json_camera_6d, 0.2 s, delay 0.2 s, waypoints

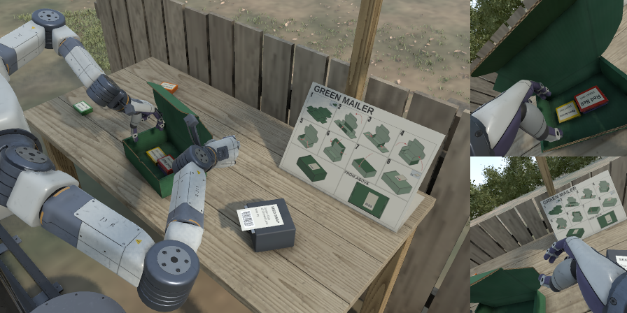R -49 -37 1230, -23 -11 97, 96 -18 21, 32, tips 15 23 125, 23 70 125, 6 70 125, -10 40 66, -21 38 59. L -282 -80 1398, 2 76 65, -74 45 -50, 75, tips 15 -2 124, 24 -92 126, 6 -92 125, -10 -40 66, -21 -39 59. Base. Camera 956, -1 -77 -64
{"right": {"position": [-0.049, -0.037, 1.230], "rotation": [-0.148, -0.978, -0.148, 0.962, -0.177, 0.207], "gripper": 0.032, "thumb": [0.015, 0.023, 0.125], "index": [0.023, 0.070, 0.125], "middle": [0.006, 0.070, 0.125], "ring": [-0.010, 0.040, 0.066], "little": [-0.021, 0.038, 0.059]}, "left": {"position": [-0.282, -0.080, 1.398], "rotation": [0.677, 0.467, -0.569, -0.735, 0.453, -0.504], "gripper": 0.075, "thumb": [0.015, -0.002, 0.124], "index": [0.024, -0.092, 0.126], "middle": [0.006, -0.092, 0.125], "ring": [-0.010, -0.040, 0.066], "little": [-0.021, -0.039, 0.059]}, "base": [0.000, 0.000, 0.000]}

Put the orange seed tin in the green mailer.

{"right": {"position": [-0.049, -0.036, 1.230], "rotation": [-0.147, -0.978, -0.148, 0.962, -0.176, 0.207], "gripper": 0.032, "thumb": [0.014, 0.022, 0.124], "index": [0.023, 0.070, 0.125], "middle": [0.006, 0.071, 0.125], "ring": [-0.010, 0.040, 0.067], "little": [-0.021, 0.039, 0.059]}, "left": {"position": [-0.323, -0.103, 1.423], "rotation": [0.662, 0.478, -0.577, -0.749, 0.443, -0.492], "gripper": 0.075, "thumb": [0.015, -0.002, 0.124], "index": [0.024, -0.092, 0.126], "middle": [0.006, -0.092, 0.125], "ring": [-0.010, -0.040, 0.066], "little": [-0.021, -0.039, 0.059]}, "base": [0.000, 0.000, 0.000]}
